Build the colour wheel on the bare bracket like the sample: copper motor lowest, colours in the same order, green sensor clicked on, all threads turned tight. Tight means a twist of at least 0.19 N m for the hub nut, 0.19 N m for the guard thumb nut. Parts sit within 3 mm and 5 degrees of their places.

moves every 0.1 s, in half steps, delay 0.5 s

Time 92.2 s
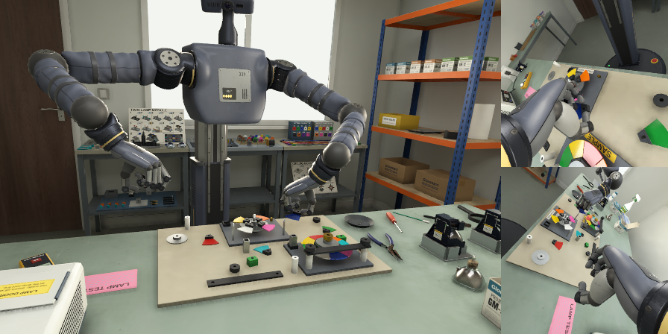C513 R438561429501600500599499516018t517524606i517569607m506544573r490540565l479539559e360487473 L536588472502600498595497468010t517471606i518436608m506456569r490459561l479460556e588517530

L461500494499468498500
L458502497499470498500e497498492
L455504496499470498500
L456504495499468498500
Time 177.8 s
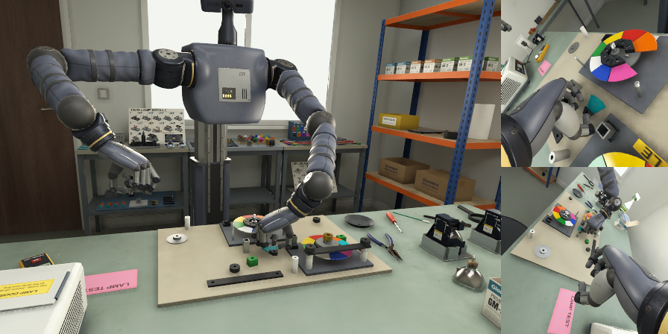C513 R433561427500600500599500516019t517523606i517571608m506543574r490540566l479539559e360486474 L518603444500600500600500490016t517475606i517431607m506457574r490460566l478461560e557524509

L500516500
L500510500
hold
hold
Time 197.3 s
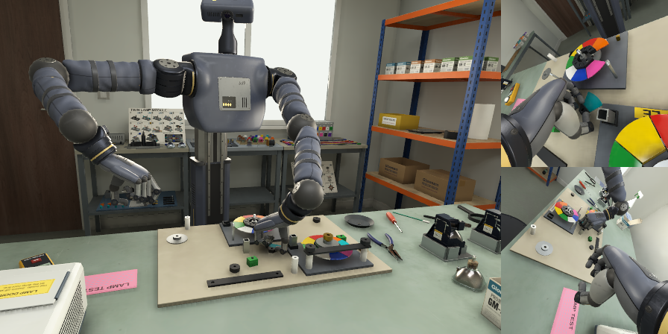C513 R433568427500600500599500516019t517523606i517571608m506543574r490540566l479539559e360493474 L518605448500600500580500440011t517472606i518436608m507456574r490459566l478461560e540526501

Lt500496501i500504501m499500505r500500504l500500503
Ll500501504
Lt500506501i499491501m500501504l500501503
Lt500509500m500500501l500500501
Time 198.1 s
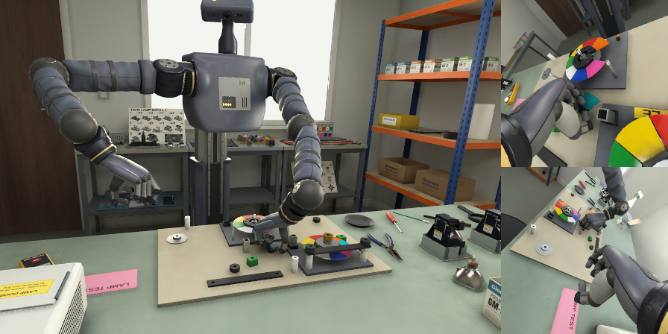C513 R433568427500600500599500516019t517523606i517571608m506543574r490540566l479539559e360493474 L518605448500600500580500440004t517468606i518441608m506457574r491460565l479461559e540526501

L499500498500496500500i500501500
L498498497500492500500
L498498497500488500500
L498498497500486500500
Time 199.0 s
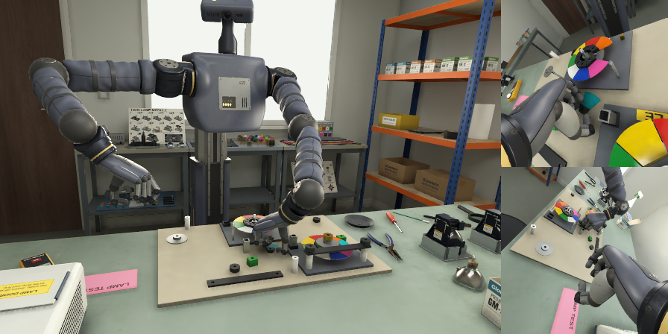C513 R433568427500600500599500516019t517523606i517571608m506543574r490540566l479539559e360493474 L517605447500600500583500444017t517476606i517431607m506457574r491460566l479461559e542527501

L500500500
hold
hold
L500500500500494500500
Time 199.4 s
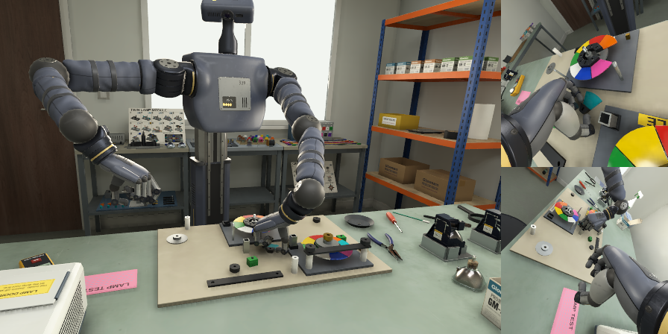C513 R433568427500600500599500516019t517523606i517571608m506543574r490540566l479539559e360493474 L517605447500600500585500448017t517476606i517431607m506457574r491460566l479461559e544527502

L498500501500488500500
L498500501500484500500e530500507
L498500501500486500500
L500498500498492501500
hold
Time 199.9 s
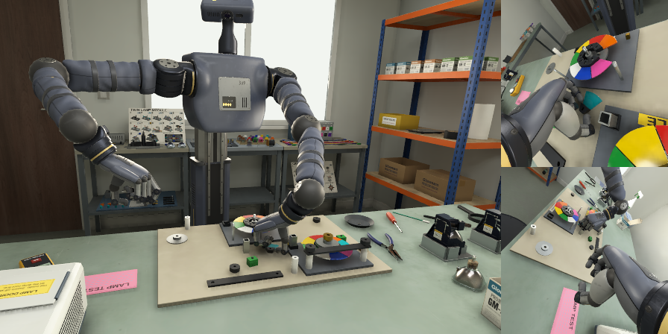C513 R433568427500600500599500516019t517523606i517571608m506543574r490540566l479539559e360493474 L517605447500600500585500448017t517476606i517431607m506457574r491460566l479461559e544527502

L500500500
hold
Lt500496500i500504500
Lt500495500
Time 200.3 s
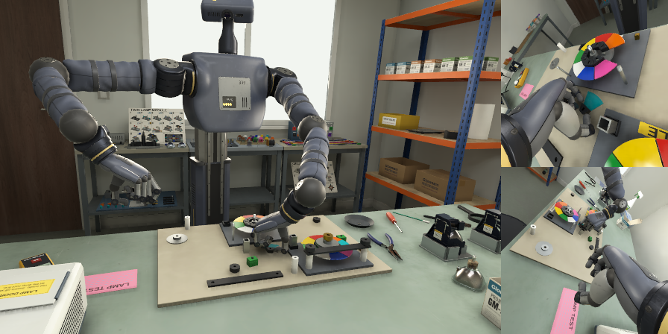C513 R433568427500600500599500516019t517523606i517571608m506543574r490540566l479539559e360493474 L516605447500600500590500457017t517476606i517431607m506457574r491460566l479461559e550528504

Li500505500
Li500505500
Lt500498500
Lt500502500i500501500
Lt500501499i500501499m500500498r500500498l500500498
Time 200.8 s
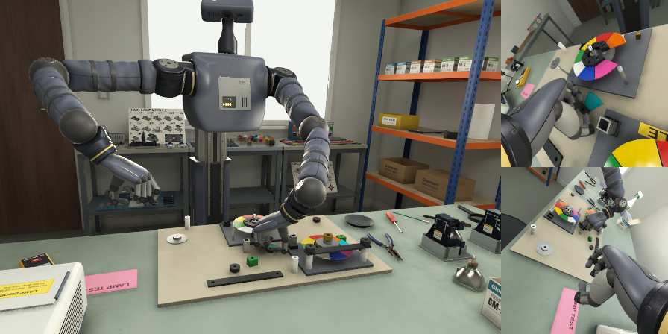C513 R433568427500600500599500516019t517523606i517571608m506543574r490540566l479539559e360493474 L516605447500600500591500458015t517474606i517432607m506457574r491460566l479461559e550528504

Lt500498499i500503499m500500497r500500497
Lm500500497l500500497
Lm500500497r499500497l500499498
Lr499499498
hold
Lm500500499l501500499
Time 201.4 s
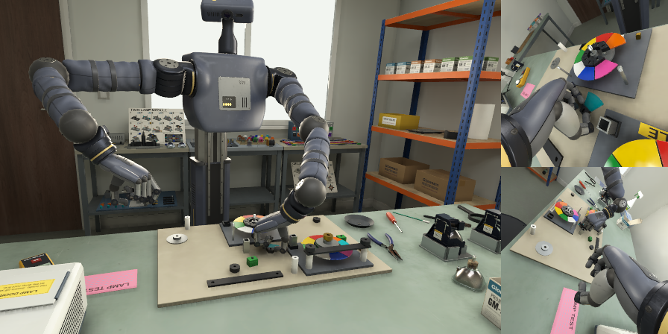C513 R433568427500600500599500516019t517523606i517571608m506543574r490540566l479539559e360493474 L516605447500600500590500457011t517473606i518436608m506457572r491460564l479461558e550528504

hold
L500494500
L498488501
L501482502500504500500
L501480502502508499500
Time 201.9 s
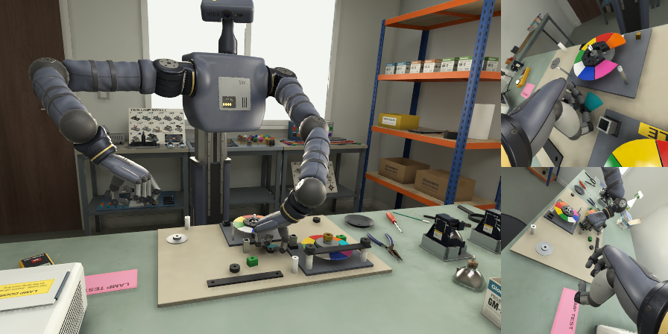C513 R433568427500600500599500516019t517523606i517571608m506543574r490540566l479539559e360493474 L516605447500600500591500457010t517471606i518436608m506457569r490459562l478460556e550528504

L500476503502514499500
L496474505500520500500
L499474508499524498500
L498476511499526498500
L499478516499530498500
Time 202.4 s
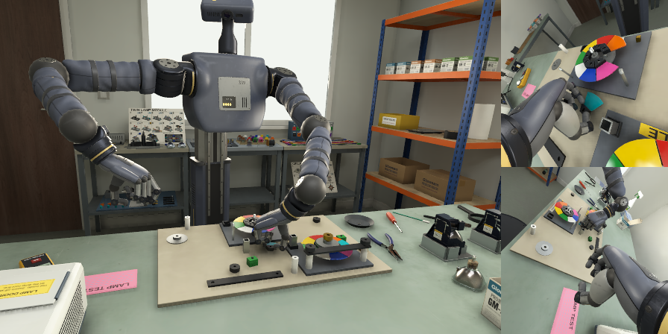C513 R433568427500600500599500516019t517523606i517571608m506543574r490540566l479539559e360493474 L516603447500600500590500456010t517471607i518436608m506457569r490459561l479460555e552527504

L497480520499532498500
L497482520500532497500
L497486522500532497500
L496488525500532500500e508488497
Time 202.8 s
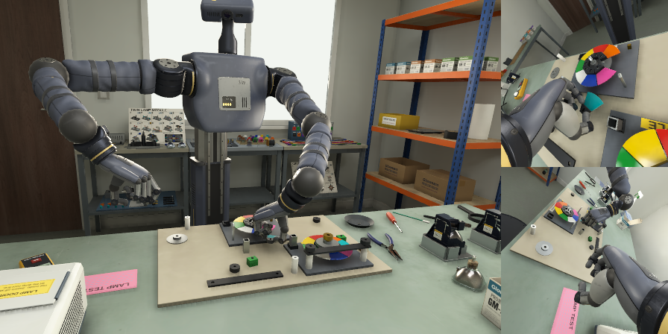C513 R433568427500600500599500516019t517523606i517571608m506543574r490540566l479539559e360493474 L516598448501600500583499444010t517471607i518436608m506457569r490459561l479460555e552524503

L497490527500532500500
L496492528499532498500
L494496532499532498500
L495496534499532498500
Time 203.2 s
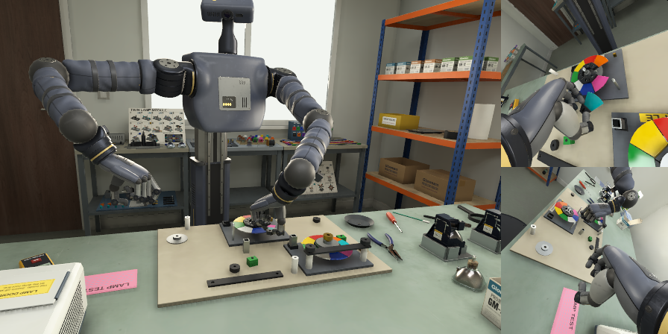C513 R433568427500600500599500516019t517523606i517571608m506543574r490540566l479539559e360493474 L516593452502600498568498427010t517471607i518436608m506457569r490459561l479460555e553522502

L496498535499530498500
L495500541500528500500
L493500545498528501500e522492506
L493502545497530500500e519492506
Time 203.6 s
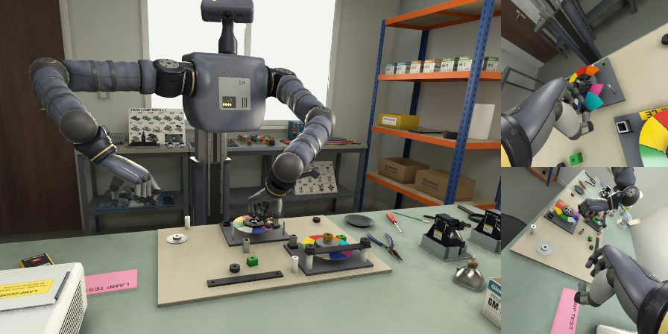C513 R433568427500600500599500516019t517523606i517571608m506543574r490540566l479539559e360493474 L515591457502600497548496412010t517471607i518436608m506457569r490459561l479460555e555520502

L494502542499530498500
L495504536500528500500
L496506528500526500500
L497506522500522500500
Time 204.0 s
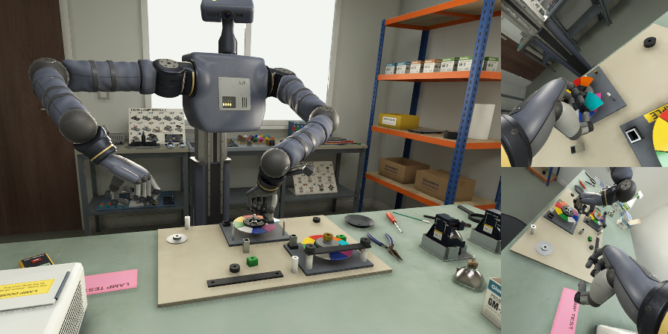C513 R433568427500600500599500516019t517523606i517571608m506543574r490540566l479539559e360493474 L513591467502600495524495403010t517471607i518436608m506457569r490459561l479460555e559519503

L498506517500520500500
L500506510500516500500
L499508506500512500500
L500508503500508500500
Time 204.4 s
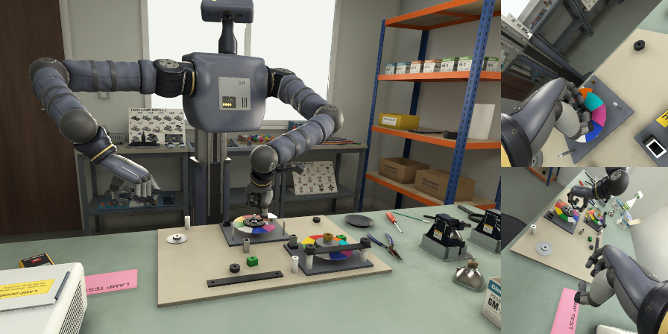C513 R433568427500600500599500516019t517523606i517571608m506543574r490540566l479539559e360493474 L512591474501600493505493400010t517471607i518436608m506457569r490459561l479460555e561519504

L498508501
hold
L500502500
hold
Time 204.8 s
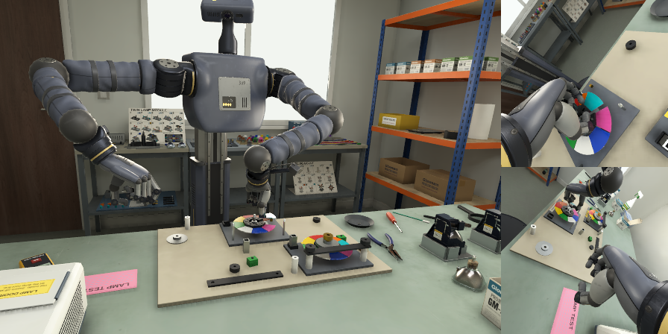C513 R433568427500600500599500516019t517523606i517571608m506543574r490540566l479539559e360493474 L512593478500600493488493401010t517471607i518436608m506457569r490459561l479460555e561520504

hold
L502500499499502498500
L502502499498502497500
L500504500498502494500
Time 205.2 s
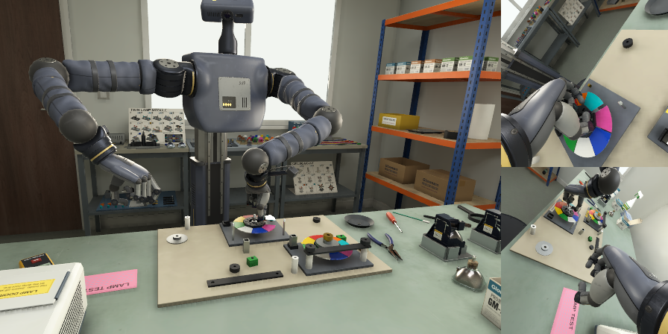C513 R433568427500600500599500516019t517523606i517571608m506543574r490540566l479539559e360493474 L511594478500600493486493401010t517471607i518436608m506457569r490459561l479460555e560520504

hold
L501502502
L501502502499500498500
hold
L500498500
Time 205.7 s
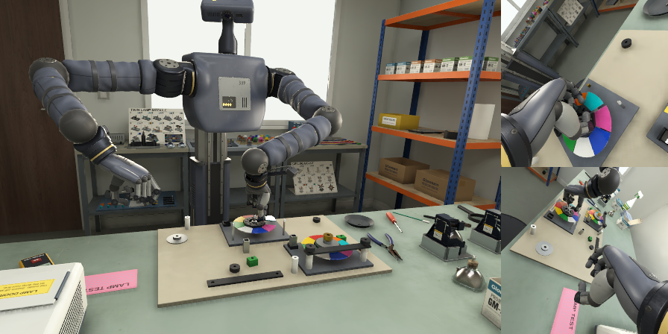C513 R433568427500600500599500516019t517523606i517571608m506543574r490540566l479539559e360493474 L512595478501600492485492401010t517471607i518436608m506457569r490459561l479460555e560520504

hold
hold
hold
L500502500503500500500
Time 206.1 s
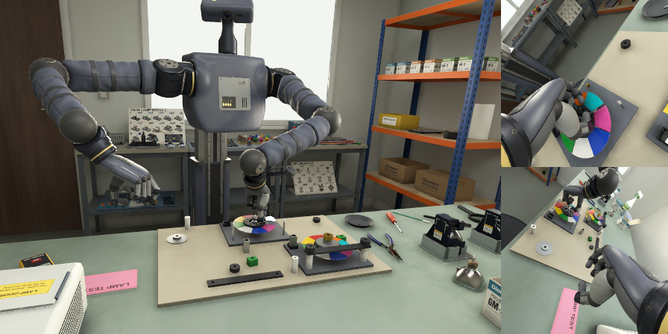C513 R433568427500600500599500516019t517523606i517571608m506543574r490540566l479539559e360493474 L512595478504600491484492402010t517471607i518436608m506457569r490459561l479460555e559520504

L500504500
L500506500502500499500
L500508500
L500506500
L500504500
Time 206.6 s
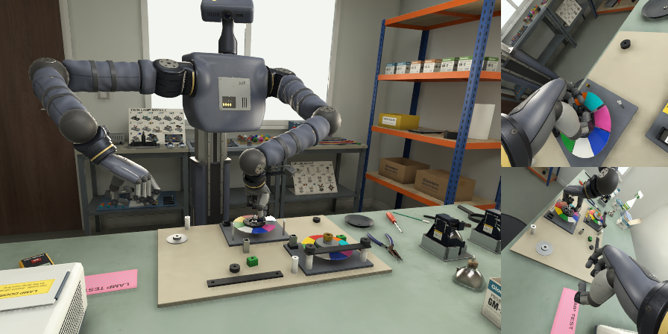C513 R433568427500600500599500516019t517523606i517571608m506543574r490540566l479539559e360493474 L512595478504600491484492402010t517471607i518436608m506457569r490459561l479460555e559520504

hold
hold
hold
Lt500499500i500502500
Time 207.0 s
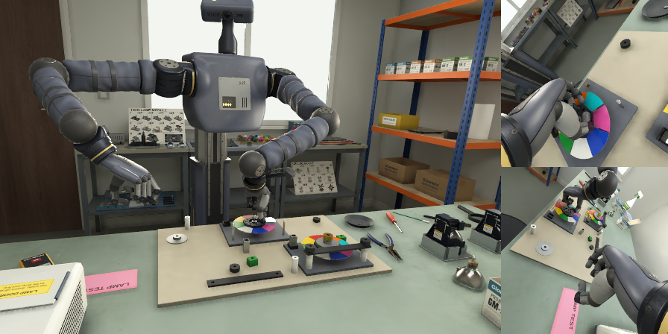C513 R433568427500600500599500516019t517523606i517571608m506543574r490540566l479539559e360493474 L512596478504600493484494401010t517471607i518436608m506457569r490459561l479460555e558521503

Lt500501500i500501500
Lt500502500i500498500
Lt500503500i500497500
hold
hold
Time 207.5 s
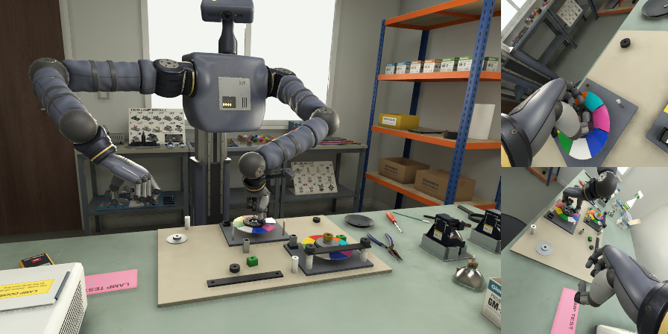C513 R433568427500600500599500516019t517523606i517571608m506543574r490540566l479539559e360493474 L512597478504600493484494401010t517471607i518436608m506457569r490459561l479460555e558521503

Li499497501
hold
Li499497501
Li500499500m500500501r500500501l500500501
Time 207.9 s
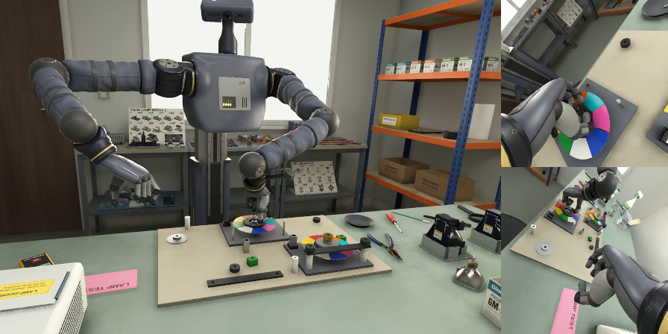C513 R433568427500600500599500516019t517523606i517571608m506543574r490540566l479539559e360493474 L512597478504600493484493401013t517474607i518435607m506457569r490459561l479460555e558521503

hold
hold
R500494500 L501494502m500500501
R500482500e500482500 L501482502t499500499e501490504
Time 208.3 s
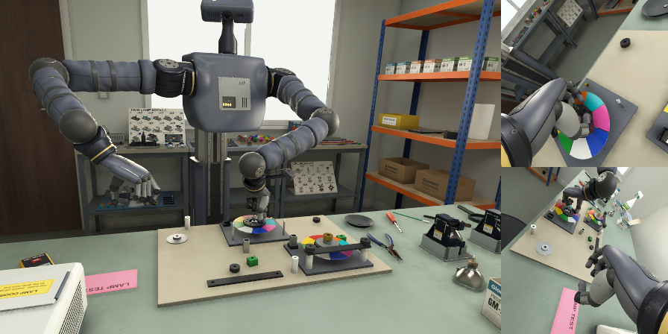C513 R433568427500600500599500516019t517523606i517571608m506543574r490540566l479539559e360493474 L512597478504600493484493401015t517474607i517432608m506457569r490459561l479460555e558521503

R501468502e500466500 L500468500m500500502r500500502l500500501e500474503
R501464502e500460500 L500464500i500501500m500500503l500500502e497464500
R501472502e500470500 L498472501m500500503r500500502e497470500
Lr500500502
Lm500500501l501500501
Lt501500501m500500501r500501501
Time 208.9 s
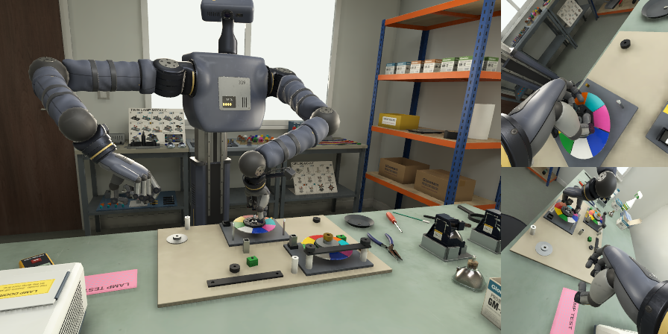C513 R433565427500600500599500516019t517523606i517571608m506543574r490540566l479539559e360489474 L512594478504600493484494401015t517474606i517432608m506457570r490459562l478460556e558518504

hold
Ll500501501
R500500503 L501494502
R507514512500498500500 L501476502500494500500
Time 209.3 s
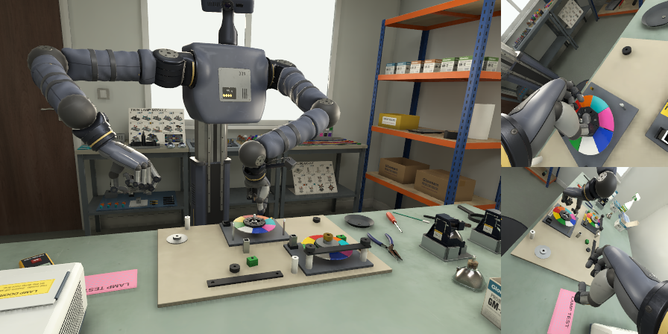C513 R433561427500600500599500516019t517523606i517571608m506543574r490540566l479539559e360485474 L512589478504600493484493401015t517474606i517432608m506457573r490459565l478460558e558514504

R515530526500494500500 L502452499500484500500
R524548542500488500500 L503424500501462502500
R528564554498482501500 L510406503501440502500
R535574564498476501500 L522410509501426502500e570472530
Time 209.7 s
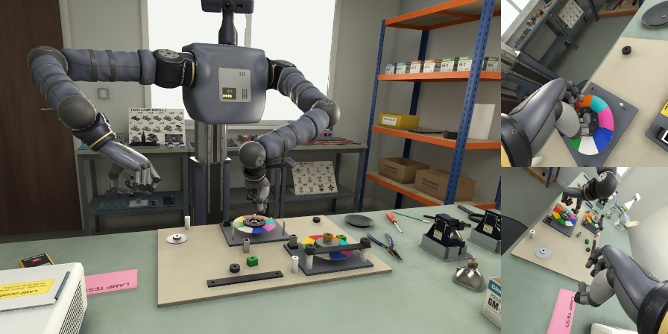C513 R433561427500600500599500516019t517523606i517571608m506543574r490540566l479539559e360486474 L512589478504600493484493401015t517474607i517432608m506457574r490460566l479460559e558514504

R537578567500474500500 L535426514502418503500e585474547
R538578569500474500500 L548448521502414503500e593488568
R536578568500476500500 L559466526502414503500e597494587
R532574563500478500500 L570482530501414504500e596496606
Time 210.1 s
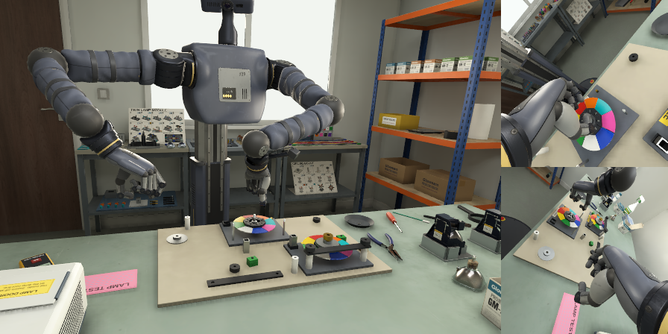C513 R437569434500600500597500522019t517523606i517571608m506543574r490540566l479539559e361488472 L512577478505600494505494400015t517474607i517432608m506457574r490460566l478461559e566510506

R528566554500482500500 L579492533501414504500e591496622
R519552536499486498500 L583498538501414504500
R510538520499490498500 L584500540500414503500
R504520509500494500500 L586500538498414501500
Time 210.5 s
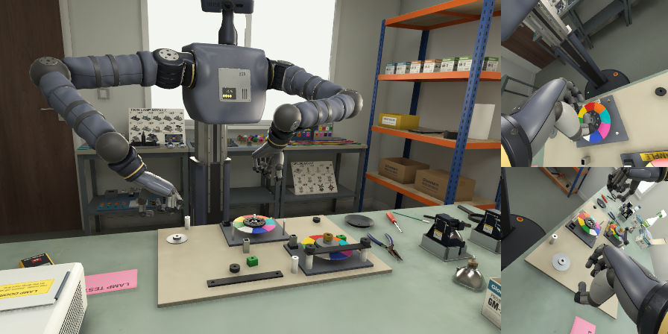C513 R444586448500600500591500541019t517523606i517571608m506543574r490540566l479539559e367496466 L520562482506600498561495421015t517474607i517432608m506457574r490460566l478461559e585506520

L589502539498414501500
L594502543500414503500e525466651
L601500545498416501500e510458644
L601500545497424500500e498456631
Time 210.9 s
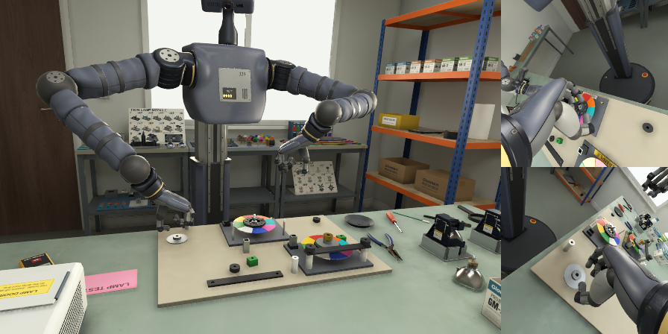C513 R450599458500600500586500552019t517523606i517571608m506543574r490540566l479539559e372504463 L537561489503600501597497475015t517474607i517432608m506457574r490460566l478461559e603505548

L594500543498436501500
L572500534498456501500
L551500522499474498500
L526502511499488498500
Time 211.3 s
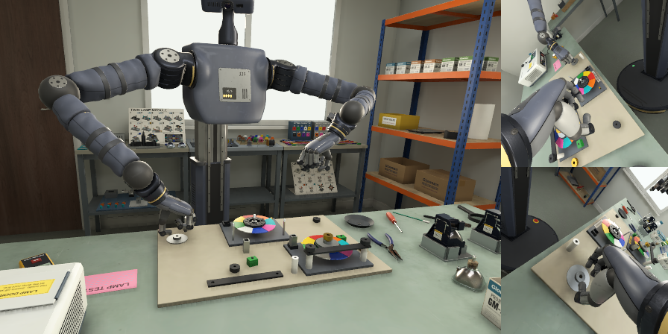C513 R450601459500600500585500553019t517523606i517571608m506543574r490540566l479539559e373504463 L557561498500600502592499539015t517474607i517432608m506457574r490460566l478461559e608498580

L508500501500496500500
hold
L500500500
R500502500
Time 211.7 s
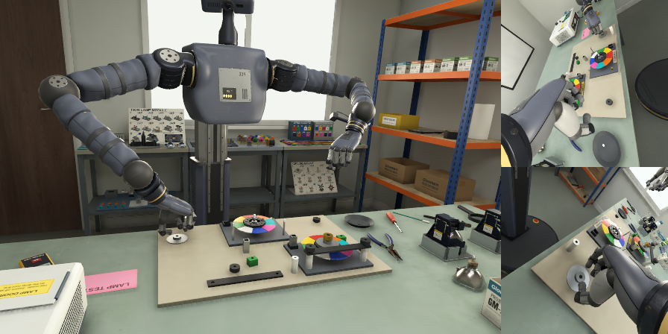C513 R450601459500600500585500553019t517523606i517571608m506543574r490540566l479539559e372504463 L574561506499600500570500572015t517474607i517432608m506457574r490460566l478461559e606492596

R500512500
R500524500
R500524500
R499516498
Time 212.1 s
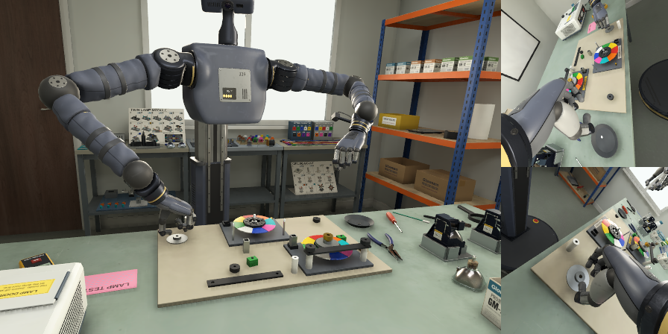C513 R450601459500600500585500553019t517523606i517571608m506543574r490540566l479539559e372504463 L577561507500600500565500576015t517474607i517432608m506457574r490460566l478461559e606491599

R500508500
hold
hold
Rt500504500i500496501
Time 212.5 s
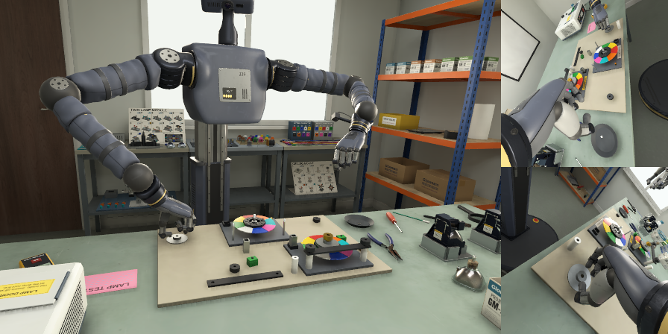C513 R450604459500600500585500553019t517523606i517571608m506543574r490540566l479539559e374507462 L577561507500600500565500576015t517474607i517432608m506457574r490460566l478461559e606491599

Rt501505500
Ri501496501
R497502500i501495500
Rt500497500
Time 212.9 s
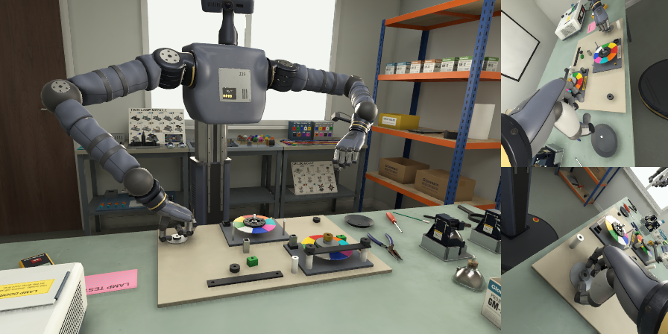C513 R450606459500600500585500553019t517523606i517570607m506543574r490540566l479539559e374507462 L577561507500600500565500576015t517474607i517432608m506457574r490460566l478461559e606491599

Ri500495500
Ri500496501
Ri500496501
Ri501496501
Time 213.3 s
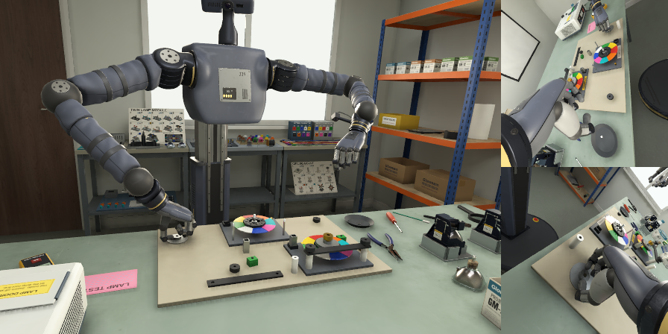C513 R450605459500600500585500553013t517527607i518566607m506543574r490540566l479539559e374507462 L577561507500600500565500576015t517474607i517432608m506457574r490460566l478461559e606491599

Ri501495500
Rt500502499i500499499
Rt500504499i500498498m500500497r500500497l500500498
hold
Rt500504499i500497499m500500497r500500497l501500497
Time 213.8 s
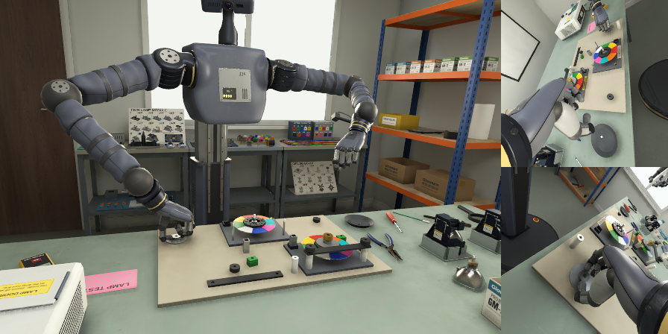C513 R450605459500600500585500553013t517524606i519559608m506543574r490540566l479539559e374507462 L577561507500600500565500576015t517474607i517432608m506457574r490460566l478461559e606491599

Rm500500497r500500497
Rt500502499m500500497l501501498
Rm500500497r500500497l500500498
hold
Rm500500497r500501498l500500498
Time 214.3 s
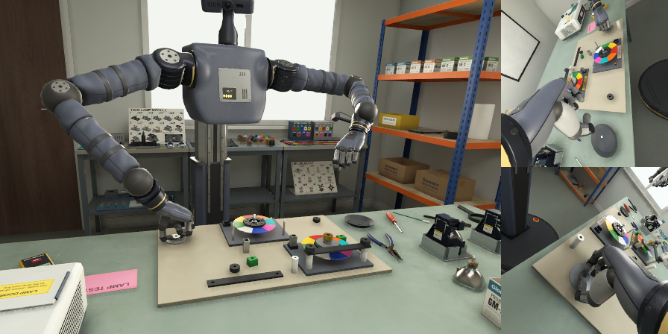C513 R450606459500600500585500553010t517526606i518560607m507543571r490540563l479539558e374507462 L577561507500600500565500576015t517474607i517432608m506457574r490460566l478461559e606491599

hold
Lt500502504i500496506m500500505
Rm500501499r500501499l500501499 Lt500512513i498485514m499497520
Lt499526517i501471516m499476542
Lt500532512i503468509m500445545
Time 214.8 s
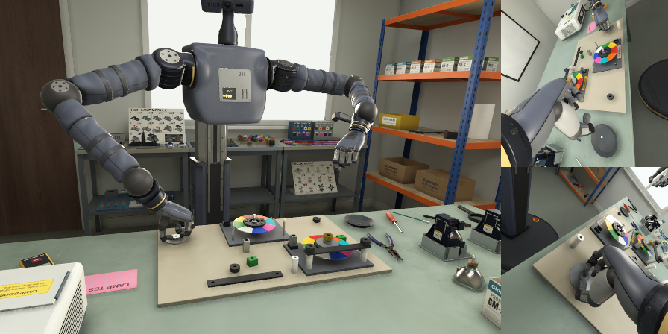C513 R450605459500600500585500553010t517527606i518560607m507544568r490540560l479539555e374507462 L577561507500600500565500576015t517474607i517432608m506457574r490460566l478461559e606491599

Lt500527504i505481503m500446530
Lt498514499i506491499m501459510
Lt498506499i504497500m501481501
Lm501491500
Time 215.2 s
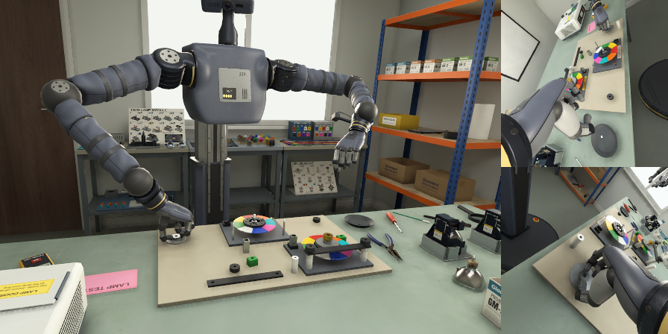C513 R450605459500600500585500553010t517527606i518560607m507544565r490541559l479540553e374507462 L577561507500600500565500576020t518477612i516427615m506457580r490460566l478461559e606491599

hold
Li501500500
R502498499500502500500 Lt500496501i501507501m500504499
R502480499500504500500 Lt500488501i500515501m500512499
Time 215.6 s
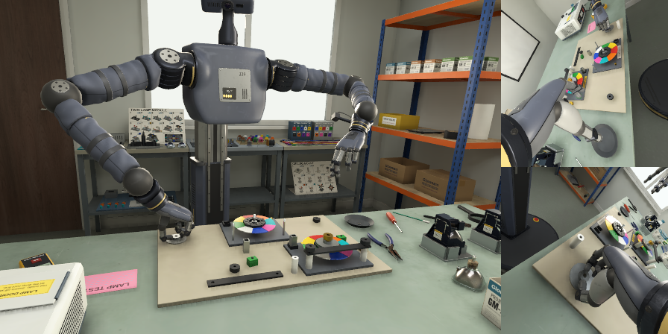C513 R450605459500600500585500553011t517527606i518560607m507544565r490541558l478541553e374507462 L577561507500600500565500576096t517511624i521397625m505402626r490460566l478461559e606491599

R504454502500508500500 Lt500484501i500514501m500512500
R518426507500518500500 Lt500487500i500512500m500513500
R536414511500530500500 Lt500488500i500511500m500513501
R556432516500538500500 Lt500486500i500511500m500512500
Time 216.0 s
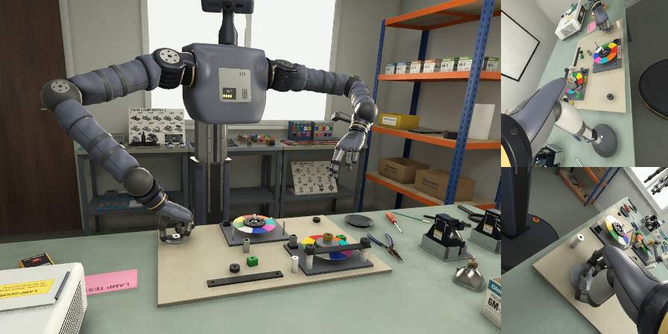C513 R450605459500600500585500553011t517527606i518560608m507544565r490541558l478541553e374507462 L577561507500600500565500576096t515512623i524396625m506394625r490460566l478461559e606491599

R573458521500540500500 Lt500485500i500511500m500512500
R583476525500538500500 Lt500488500i500511500m500512500
R592488527500538500500e536560485 Lt500492500i500505500m500511500
R597496527502540499500e548586491 Lt500498500i500505500m500505500
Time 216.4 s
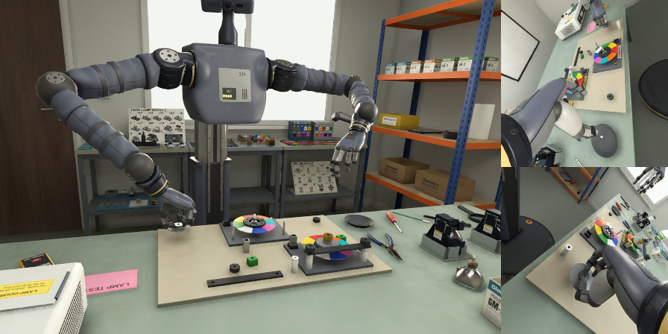C513 R453594459500600500590500544011t517527606i518560608m507544565r490541558l478541553e371502464 L577561507500600500565500576071t516496624i524412626m506408625r490460566l478461559e606491599

R604500530500540497500 Lt500498500m500503500
R613500531499538498500 Li500504499m500502499l501500499
R610502531497534500500 Li500501500m500501500l501500500
R600506528498530501500
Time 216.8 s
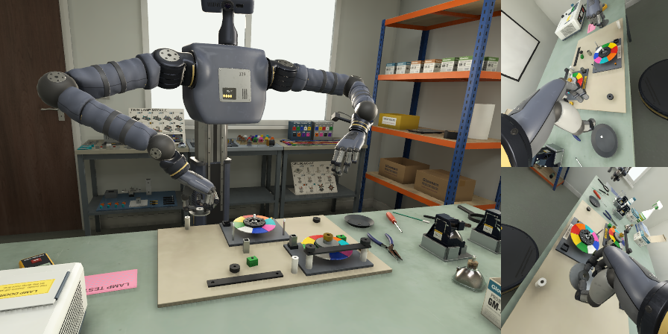C513 R469585464500600499598501517011t517527606i518560608m507544565r490541558l478541553e372502462 L577561507500600500565500576041t515481624i524425626m506424625r490460566l478461559e606491599

R573514521500524500500
R541522512499518498500
R516516505499510498500
R504506502
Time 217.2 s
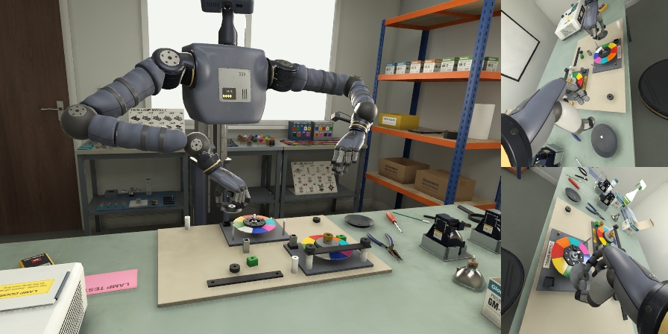C513 R495585471500600499599500486011t517527606i518560608m507544565r490541558l478541553e392528460 L577561507500600500565500576034t515478624i524430625m506429625r490460566l479461559e606491599

hold
hold
L500500500
R498504501
